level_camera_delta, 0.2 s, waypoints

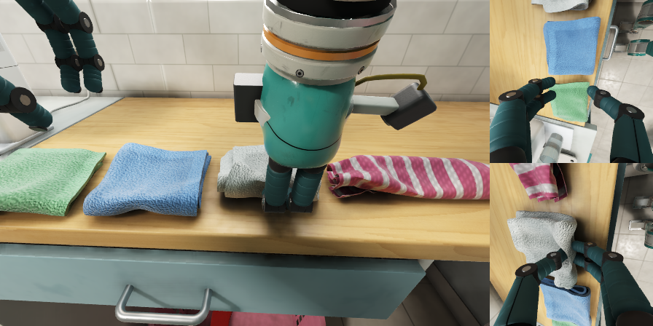R 39 151 186, 0 93 36, -4 36 -93, 3, tips 0 -12 145, 12 8 146, -12 8 145. L -170 49 194, 0 98 21, 0 21 -98, 47, tips 0 33 145, 12 -32 147, -12 -31 147. Base. Head 0 33. Camera 1063, 0 54 84, 100 0 0

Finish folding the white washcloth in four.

R500498495497500500505t500494499i500508500m500509501 L501500500499500500501t500500501i500500500m500500500 B501500500
